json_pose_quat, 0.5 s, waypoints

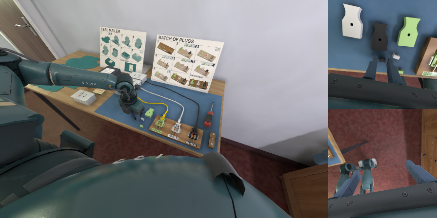R 329 -350 201, 0 0 -100, 0 -100 0, 110. L 363 301 25, 0 0 -100, -12 -99 0, 23. Base. Head 23 49. Camera 101 30 482, 61 26 -75, 39 -92 0
{"right": {"position": [0.329, -0.350, 0.201], "rotation": [0.000, -1.000, 0.000, 0.000], "gripper": 0.110}, "left": {"position": [0.363, 0.301, 0.025], "rotation": [0.000, -0.998, 0.058, -0.002], "gripper": 0.023}, "base": [0.000, 0.000, 0.000], "head": [0.399, 0.849]}

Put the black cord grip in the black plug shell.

{"left": {"position": [0.363, 0.301, 0.019], "gripper": 0.000}, "head": [0.397, 0.849]}
